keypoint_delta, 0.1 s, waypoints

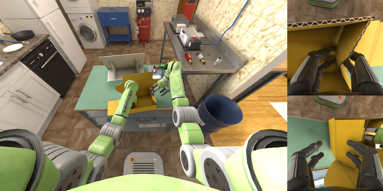R 112 623 473, -32 95 -6, -93 -33 -17, 63, tips 18 -41 147, 18 39 146, -18 39 147, -18 -41 147. L -114 735 423, -13 99 1, -99 -13 -7, 0, tips 18 11 148, 18 -3 144, -18 1 142, -18 16 148. Base. Head 0 54. Camera 1562, 0 81 58, 100 0 0

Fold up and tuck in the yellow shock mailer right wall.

R487510499503502500495498498t500500500i500502500m500502500r500500500 L500515499503501497512501498t500484493i500512494m500508496r500475490 B500500501
